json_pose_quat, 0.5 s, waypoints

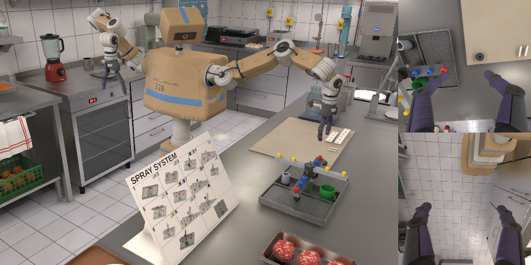R 288 -192 289, 0 0 -100, 0 100 0, 126, tips 0 -74 146, 0 74 147. L -16 749 177, 1 0 -100, -100 7 -1, 67, tips 0 47 146, 0 -37 147. Base. Camera 1406 1064 774, -76 -51 -40, -56 83 1
{"right": {"position": [0.288, -0.192, 0.289], "rotation": [0.002, 0.000, -1.000, 0.000], "gripper": 0.126, "thumb": [0.000, -0.074, 0.146], "index": [0.000, 0.074, 0.147]}, "left": {"position": [-0.016, 0.749, 0.177], "rotation": [0.004, -0.682, 0.732, -0.004], "gripper": 0.067, "thumb": [0.000, 0.047, 0.146], "index": [0.000, -0.037, 0.147]}, "base": [0.000, 0.000, 0.000]}

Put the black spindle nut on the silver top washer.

{"right": {"position": [0.287, -0.192, 0.289], "rotation": [0.000, -0.001, -1.000, 0.000]}, "left": {"position": [-0.072, 0.747, 0.086], "rotation": [-0.001, -0.706, 0.709, 0.000], "gripper": 0.045, "thumb": [0.000, 0.036, 0.146], "index": [0.000, -0.028, 0.146]}}
